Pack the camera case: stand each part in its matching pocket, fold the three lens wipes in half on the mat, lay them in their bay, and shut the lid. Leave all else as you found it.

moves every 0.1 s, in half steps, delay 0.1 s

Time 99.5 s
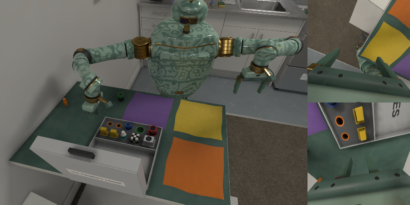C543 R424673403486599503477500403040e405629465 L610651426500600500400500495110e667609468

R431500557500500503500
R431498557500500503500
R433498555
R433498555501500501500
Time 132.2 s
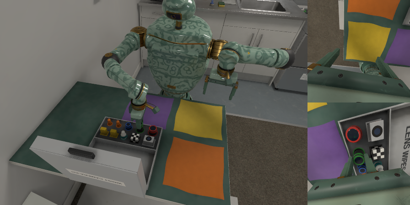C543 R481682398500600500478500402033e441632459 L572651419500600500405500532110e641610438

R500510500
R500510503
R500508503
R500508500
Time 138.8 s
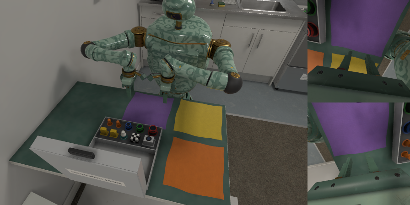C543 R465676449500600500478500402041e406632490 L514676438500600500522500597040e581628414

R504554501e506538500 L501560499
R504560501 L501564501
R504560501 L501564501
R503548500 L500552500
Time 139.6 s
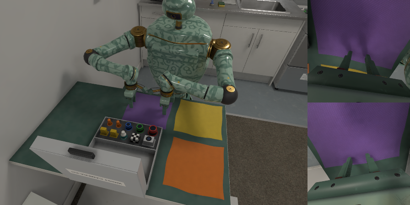C543 R466696449500600500478500402041e407644491 L514697438500600500522500598040e583646416

L500500500
hold
R500502503
L501502501
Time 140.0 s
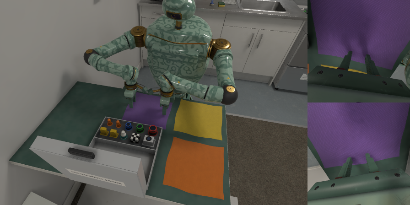C543 R466696449500600500478500402041e408644491 L514697438500600500522500598040e583646416

R500504500 L501504501
R500504500 L499504501
R501504501 L499502501
R501504501 L500502500
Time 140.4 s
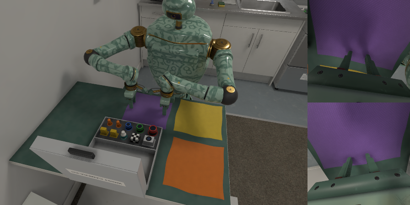C543 R466697449500600500478500402041e408644491 L514698438500600500522500598040e583646416

L501504501
R500502500 L501504501
R499502501
hold
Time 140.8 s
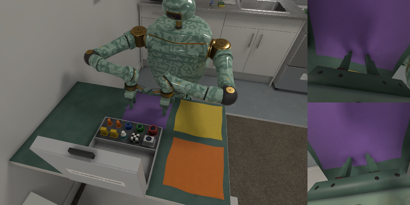C543 R466698449500600500478500402041e408645491 L514699438500600500522500598040e583647416

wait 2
L500500500
R501502501 L500502500
R501504501
R500504500
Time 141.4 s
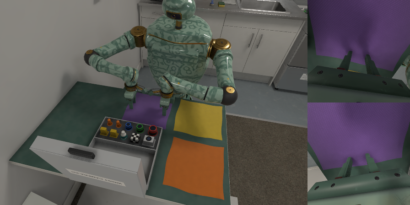C543 R466699449500600500478500402041e408645491 L514699438500600500522500598040e583647416

R500504500500500500497 L500504500
hold
hold
hold
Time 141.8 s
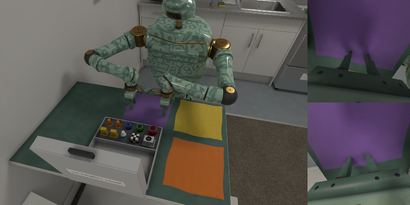C543 R466699449500600500478500402039e408645491 L514699438500600500522500598040e583647416

hold
hold
L500502500
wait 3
R500504500500500500497 L500504500500500500497
hold
R500504500500500500497 L500502500500500500497
hold
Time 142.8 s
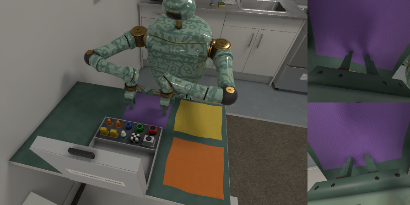C543 R466699449500600500478499402036e408645491 L514699438500600500522500598038e583647416

R500504500500500500497 L500504500500500500497
hold
R500504500500500500497 L500504500500500500497
hold
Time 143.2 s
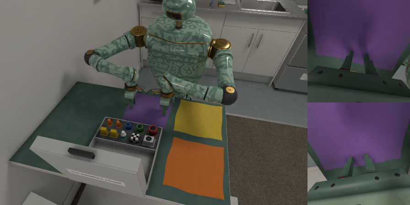C543 R466699449500600500478499402032e408645491 L514699438500600500522500598033e583647416

R500504500500500500497 L500504500500500500497
hold
R500504500500500500497 L501502501499500501497
hold
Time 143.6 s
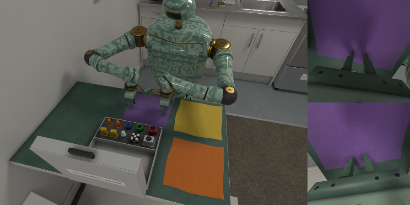C543 R466699449500600500478500402028e408645491 L514699438500600500522500598029e583647416

R500504500500500500497 L500504500500500500497
hold
R500504500500500500497 L501504499500500500497
hold
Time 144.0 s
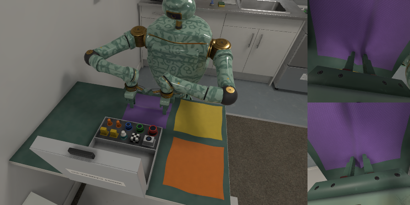C543 R466699449500600500478499402024e408645491 L514699438500600500522500598024e583647416

R500504500500500500497 L500504500500500500497
hold
R500504500500500500497 L500502500500500500497
L500504500
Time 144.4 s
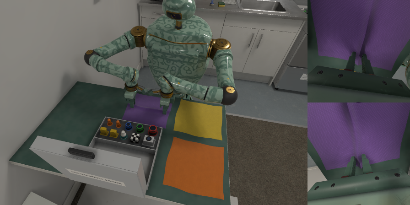C543 R466699449499600500478500402019e408645491 L514699438500600500522500598019e583647416

R500504500500500500497 L500504500500500500497
hold
R499504501500500500497 L500504500500500500497
hold
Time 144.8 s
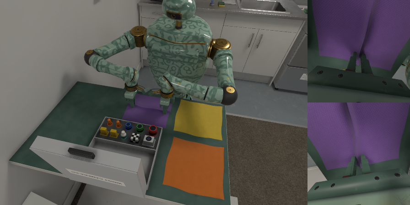C543 R466699449499600500478500403015e408645491 L514699438500600500522500598015e583647416

R500504500500500500497 L501502501500500500497
L501504501
R500504500500500500497 L501504501500500500497
hold
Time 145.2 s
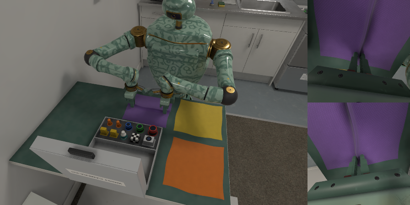C543 R466699449500600500478500402010e408645491 L514699438499600500522500598009e583647416

R499504501500500500497 L500504500500500500497
hold
hold
L500504500500500500507
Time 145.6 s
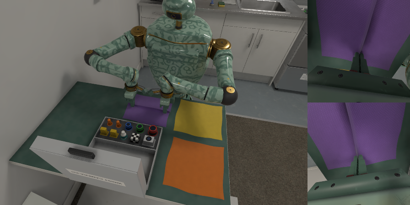C543 R466699449500600499478499402002e408645491 L514699438499600500522500598002e583647416

hold
R500504500500500500507
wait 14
R500496500501500499492 L500494497500500500492
R500484497 L498484496
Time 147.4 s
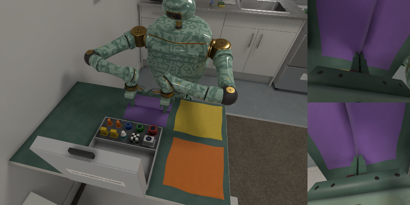C543 R466699449500600499478499402002e408645491 L514699438499600500522500598002e583647416

R499470492 L498468493
R499460489 L497458492500502497500
R499458486 L495458488
R496458483 L493460483
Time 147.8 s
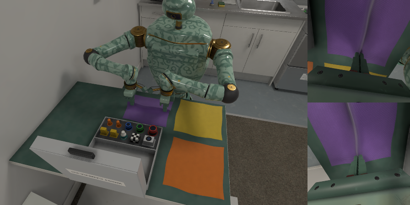C543 R466693447500600500478500402002e408642490 L513693436500600500522500597002e582642415

R494460479 L494460479
R496462478501500501500 L496460478
R496464475 L496462475
R495466472 L494464473
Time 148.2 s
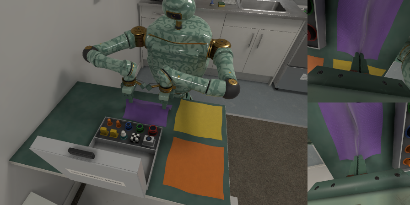C543 R465684443500600500478500402002e409637487 L512684432501600500523500597002e582635414

R494468471 L494468471
R492470469 L492470469e497490500
R492472466 L494472468
R491474465 L494474465
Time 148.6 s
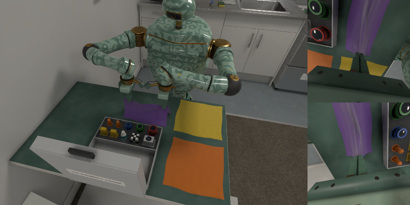C543 R464677436500600501478501402002e411632484 L511677425501600500523500597002e581631414

R492476464 L492476464
R492478464 L491478465
R494482471 L493482472
R494486479 L494486479
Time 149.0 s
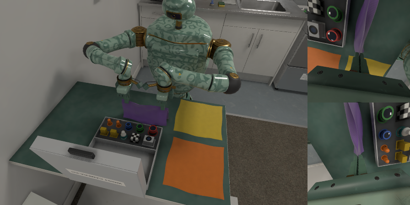C543 R462672428500600501478501402002e413627480 L509672417501600500523500597002e580628414

R498492490 L498492490
hold
hold
hold
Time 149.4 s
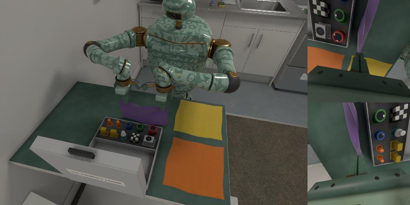C543 R461670425500600501478501402002e415626479 L508670415501600500523500597002e579627415

hold
hold
hold
hold
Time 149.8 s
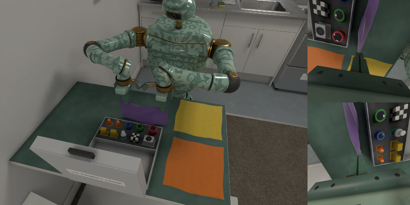C543 R461670425500600501478501402002e415626479 L508670415501600500523500597002e579627415

hold
hold
hold
R498486490494500500500 L498486490496498502500
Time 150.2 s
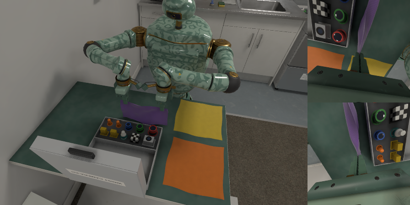C543 R461670425500600501478501402002e415626479 L508670415501600500523500597002e579627415

R494474479489500501500 L497474479492498503500
R494474473486500504500 L497476473486500504500
R494484473486500504500 L496486475486500504500
R496492483490500502500 L496492483492500503500
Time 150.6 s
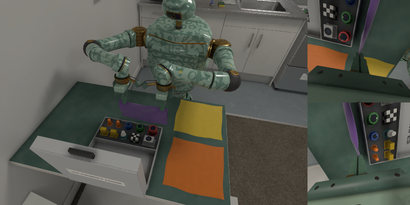C543 R460666421499600494478494403002e415624479 L507667411499600494522506597002e579625415

L498496493496500502500
L500498500
hold
hold
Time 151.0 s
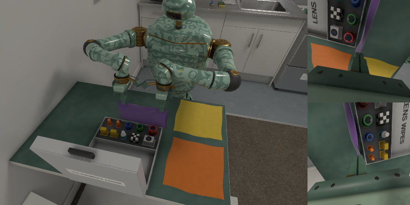C543 R460666419498599490478490403002e415624479 L507666408497599490522510597002e579625415

hold
hold
L500498503
hold
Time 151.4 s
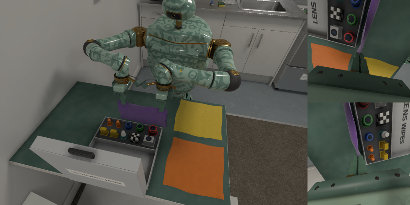C543 R460666419498599490478490403002e415624479 L507666408497599490522510597002e579625415

hold
hold
hold
hold
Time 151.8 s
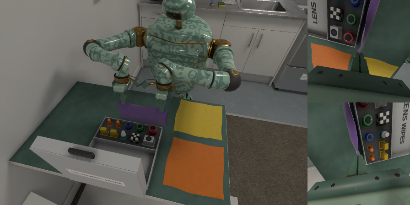C543 R460666419498599490478490403002e415624479 L507666409497599490522510597002e579624415

hold
hold
hold
hold
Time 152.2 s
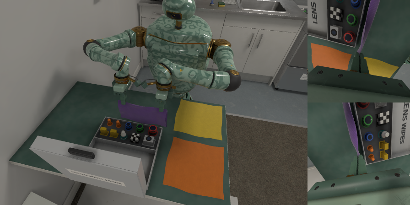C543 R460666419498599490478490403002e415624479 L507666409497599490522510597002e579624415

hold
hold
hold
hold
R503504505497500500500 L503502505497500500500
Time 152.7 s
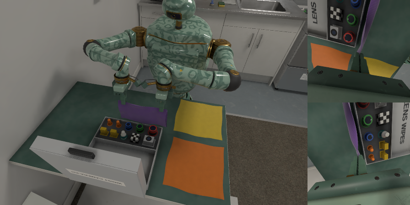C543 R460666419498599490478490403002e415624479 L507666409497599490522510597002e579624415

R504508511496500502500 L505508512496500502500
R505514518493500502500 L504514520493500502500
R506518524490500502500e485524516 L504518522492500501500
R504520525490500502500 L507520525492500501500
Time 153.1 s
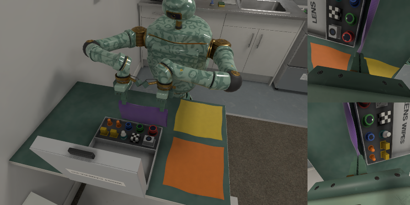C543 R461668421497599487478487403002e413626481 L507668411497599487521514597002e581625414

R506520524492500503500 L507520525490500502500
R507520525492500503500 L506522524490500502500e504518498
R507520525493500502500 L506522524493500502500
R506522524493500502500 L506522524493500502500
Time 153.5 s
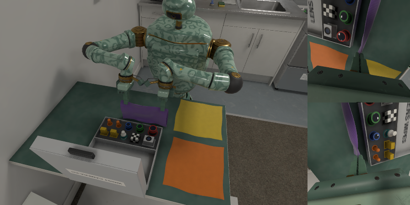C543 R462672426495598480478479405002e410630484 L509672416495598480521521595002e582628414

R506522524493500502500 L506520524493500502500
R506522524493500502500 L506522524494500500500
R506522524494500500500 L504522522494500500500
R504522522492500501500 L504522522492500501500
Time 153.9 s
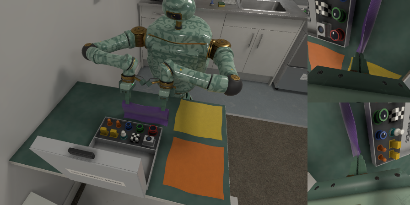C543 R463678432493596474479473406002e408635488 L510678421494597475521526594002e582631414

R506522524492500501500 L506522524492500501500
R506522524493500502500 L506522524493500502500
R506522524493500502500 L506522524493500502500
R504522522493500502500 L507524522493500502500
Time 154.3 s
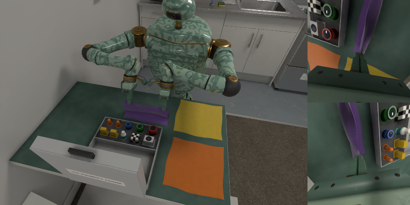C543 R464682436493595469479468408002e406637491 L511682426493595469521531593002e581632414

R506522524494500500500 L506522524493502502500
R506522524496500502500 L506522524494502500500
R506522524496500502500 L504522522494500500500e487516502
R506522524494500500500 L506522524494500500500
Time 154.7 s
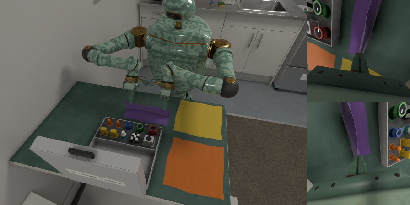C543 R465687441492593465479464409002e405640494 L512688431492593465521536591002e580634414

R506522524493500502500 L506522524496500502500
R506522524 L506522524496500502500
R506520524496500502500 L506520524493500502500
R504516520494500500500e499492504 L504516520
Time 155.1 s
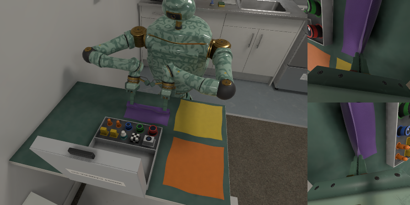C543 R466693446491592461479460411002e405643496 L513693435491592461520539590002e577637415

R504512514e497478497 L502512515497500500500
R502506507e500484497
R502502504500500500500
hold
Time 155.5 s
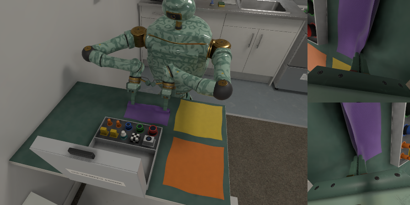C543 R467695449491591459480458412002e404641496 L514696439491591459520542588002e574638415

hold
R500500500
L501500501
R500500503503500500500 L502500504503500500500
R502500507507500498500 L502500507507500498500
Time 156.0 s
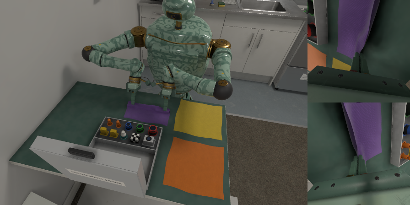C543 R467695449491591459480458412002e404641496 L514696439491591459520542589002e575638415

R504502511513500498500 L502502510513500498500
R502502515515500498500 L504502514515500498500
R502502515517500496500 L505502515515500498500
R502502515517500496500 L504502517517500496500
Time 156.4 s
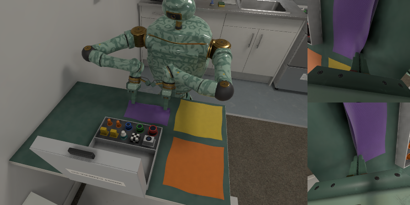C543 R467696452492594468479467408002e404641496 L515696441493595468521533592002e576639415

R502502515517500496500 L502502515517500496500
R502500515517500496500 L504502514517500496500
R502500513514500496500 L504502511513500498500
R502500510510500498500 L502502510508500499500
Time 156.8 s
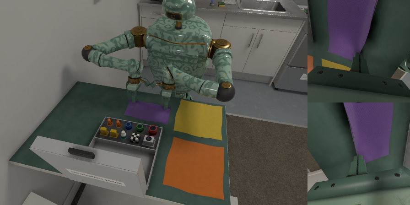C543 R468696455495598480478479405002e404640495 L515697444495598480522521595002e578641415

hold
L501500501501500499500
L501498501
hold
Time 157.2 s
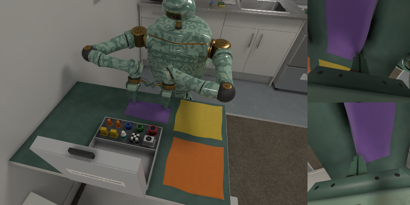C543 R468697456496598483478482404002e404640495 L515697445496598483522518596002e579641415

R501498501500500500516 L500500500500500500516
L500500500
hold
R500500500
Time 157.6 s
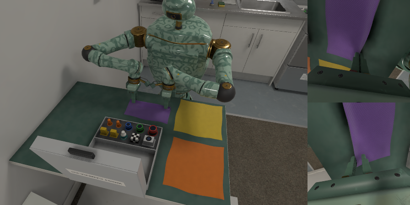C543 R468697456496598483478482404018e404640495 L515697445496598483522518596002e578641415

hold
hold
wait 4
R500486503503498500500 L500484503503500500500e501496499
R500468506506498500500 L502468504506500500500e503484497
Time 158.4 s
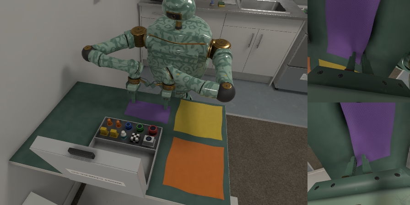C543 R468697455496598483478482404018e404640495 L515697445496598483522518596018e578641415

R500452503510500498500 L501452501510500498500e505466497
R500440497514500496500 L500440497514500496500e507458495
R499436492515500498500 L498434493515500498500
R498438487515500498500 L498436490517500496500
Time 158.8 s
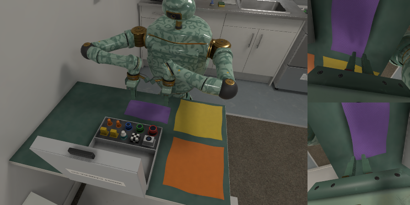C543 R468687456498599490478489403018e405635494 L515687445497599489522511597018e580635415

R498448490514500496500 L498448490514500496500
R498464496510500498500 L498464493510500498500
R500480497 L500480497
hold
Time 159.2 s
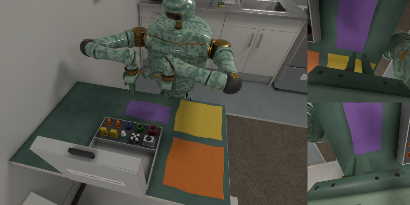C543 R467676454500600499478499402018e406628491 L515676443500600500522500598018e581628414

R500498500501500499500
hold
R500500500500500500500
R503500500499500501522 L503500500500500500522
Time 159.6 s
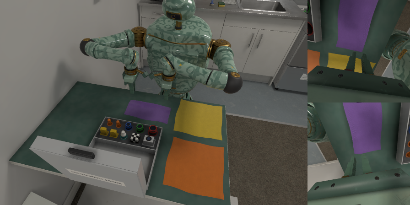C543 R467675453500600501478501402018e406628491 L515676443500600500522500598018e581627414

R517500496 L517500496
R535500491 L535500491
R557500484 L557500484e562508499
R574500480 L574500480e580510504
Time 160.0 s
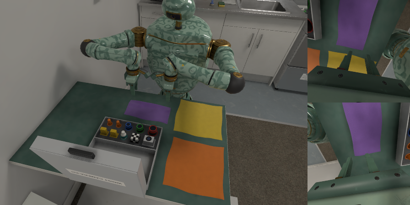C543 R471675452500600500479500402040e408628487 L519676442500600500522500598040e586627414

R581500478 L581500478e590508507
R581502478 L584502478e589508514
R579502477 L581502478e589508520
R579500477 L581500475e588506527
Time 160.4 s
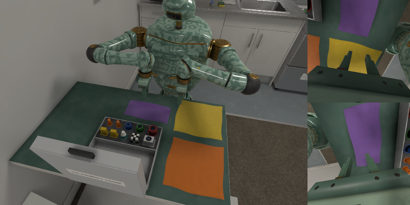C543 R488676447499600500478500402040e421629473 L535676437499600500522500598040e604629416

R580500480 L582500477e588506533
R581502478 L581500478e589506539
R579502477 L581500478e581506545
R579500477 L582500477
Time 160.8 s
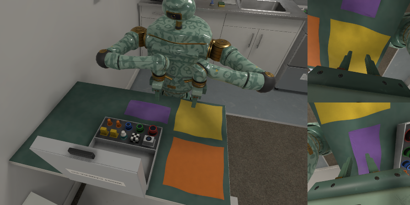C543 R507676442499600501478500402040e440629460 L555676431499600500522500598040e629632425

R579500477 L582500477500500497500
R579500477 L581500478
R579500477 L581502478
R575500478 L578500478
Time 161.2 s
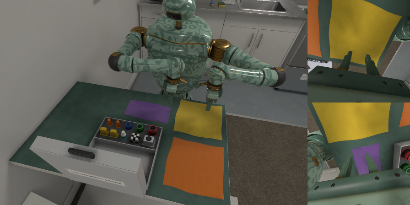C543 R523677437499600501478501402040e453629455 L570677426500600500522500598040e642632435

R561500482 L564500482
R544500486e545506494 L546500487
R522500493 L521500494
R507500498
